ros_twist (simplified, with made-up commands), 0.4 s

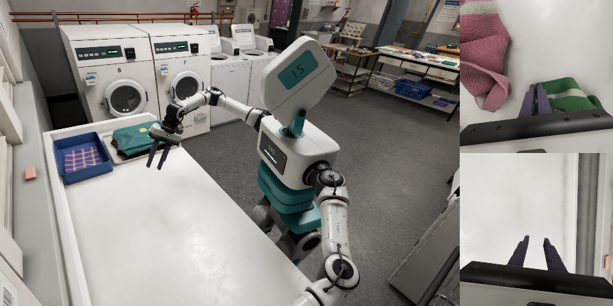R 602 -205 1061, 47 27 -84, 86 6 50, 39. L 515 555 863, -2 0 -100, -100 -2 2, 7. Base. Camera 627 686 1731, -33 -76 -57, -93 36 6

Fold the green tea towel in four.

right_twist: {linear: {x: 0.000, y: 0.000, z: 0.000}, angular: {x: 0.00, y: 0.00, z: 0.00}}
right_gripper: {position: 0.039}
left_twist: {linear: {x: -0.001, y: 0.000, z: 0.000}, angular: {x: 0.00, y: 0.00, z: 0.00}}
left_gripper: {position: 0.002}
cmd_vel: {linear: {x: 0.000, y: 0.000}, angular: {z: 0.000}}
